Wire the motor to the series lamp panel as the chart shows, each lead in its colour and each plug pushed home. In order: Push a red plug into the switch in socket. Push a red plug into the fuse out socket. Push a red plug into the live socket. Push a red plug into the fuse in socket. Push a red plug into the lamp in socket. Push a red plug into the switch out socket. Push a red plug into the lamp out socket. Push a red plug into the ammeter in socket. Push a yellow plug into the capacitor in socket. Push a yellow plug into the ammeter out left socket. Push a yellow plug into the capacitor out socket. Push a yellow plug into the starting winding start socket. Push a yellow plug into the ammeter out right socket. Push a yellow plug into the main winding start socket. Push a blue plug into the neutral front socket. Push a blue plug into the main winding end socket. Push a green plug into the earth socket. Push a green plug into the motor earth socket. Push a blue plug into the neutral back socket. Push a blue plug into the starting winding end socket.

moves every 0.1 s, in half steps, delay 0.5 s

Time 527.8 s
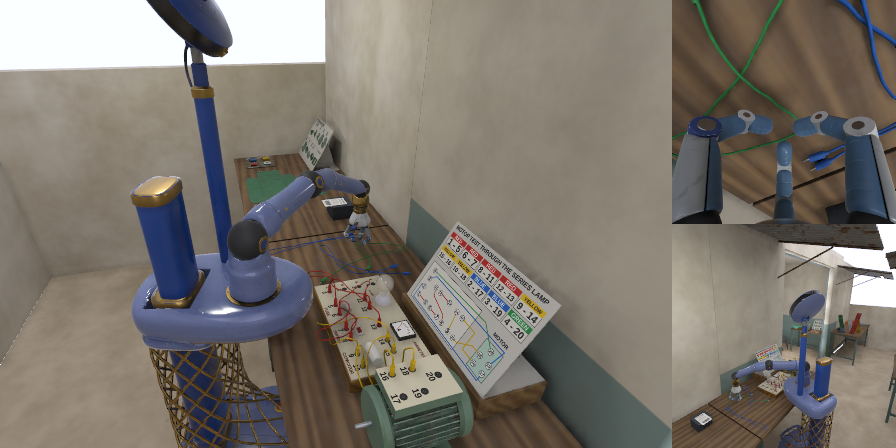C529 R525717609500600500433500574036t500472634i522513632m478513632e478626550

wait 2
R500496500
R500484500
R500470500
R499452498
R499440498
R500446500
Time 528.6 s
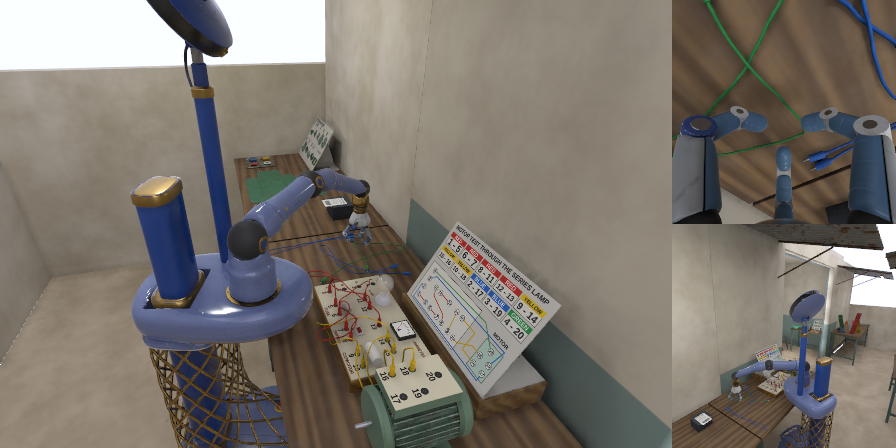C529 R525717609500600500433500574041t500471633i525514633m475514632e478626550

R500460500
R500478500
hold
R502498499
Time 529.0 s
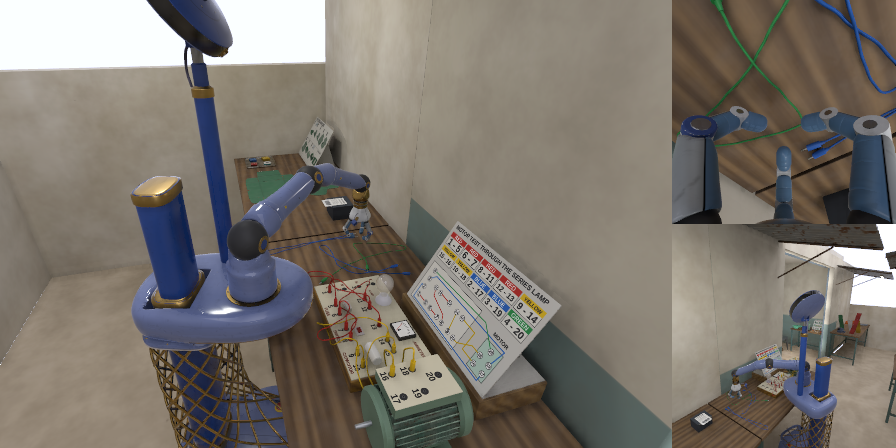C529 R525708609500600500433500574041t500471633i525514633m475514632e477619549

hold
hold
hold
R509504491500502500500t500506500i495497500m504498500e497500499
